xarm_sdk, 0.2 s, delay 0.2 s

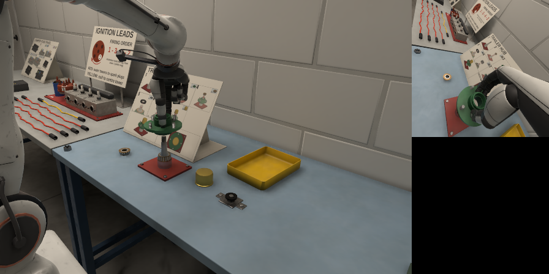R 574 259 180, 0 0 -100, 67 74 0, 46, tips 21 31 177, 34 100 178, 9 98 178, -15 61 80, -31 59 72. Camera 28 -462 492, 66 64 -39, 71 -71 2
arm.set_servo_cartesian([574.0, 259.3, 179.7, -179.9, -0.3, 138.1])
arm.set_gripper_position(287)
arm.move_thumb(21.4, 31.3, 176.5)
arm.move_index(33.8, 99.6, 178.0)
arm.move_middle(9.1, 97.5, 178.0)
arm.move_ring(-14.7, 61.2, 79.6)
arm.move_little(-31.3, 59.5, 72.4)

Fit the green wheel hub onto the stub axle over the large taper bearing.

arm.set_servo_cartesian([576.1, 261.1, 140.5, -179.9, -0.3, 138.1])
arm.set_gripper_position(195)
arm.move_thumb(23.4, 63.3, 167.6)
arm.move_index(31.4, 82.2, 173.5)
arm.move_middle(8.4, 81.6, 172.3)
arm.move_ring(-15.0, 61.7, 79.2)
arm.move_little(-30.6, 59.4, 72.4)
